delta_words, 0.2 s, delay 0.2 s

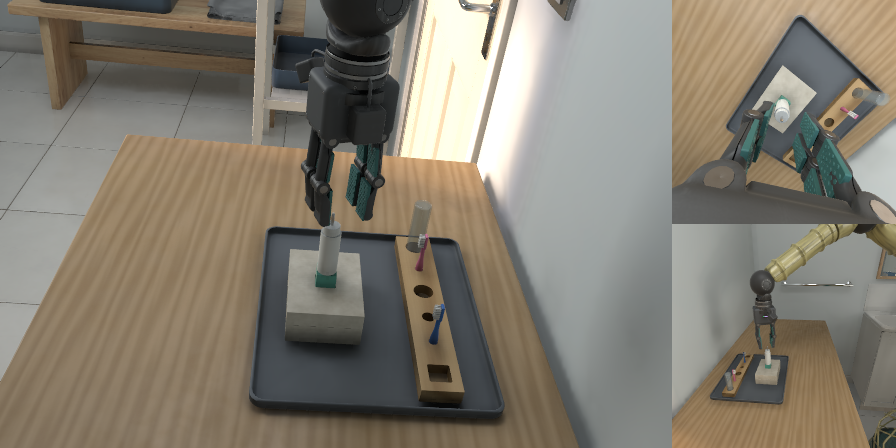R 45 410 640, 0 100 0, 93 0 37, 38. Base. Camera 582, 6 57 82, 99 -10 0

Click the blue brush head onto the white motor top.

R right 71 down 6 near 32 ccw 36 close 13
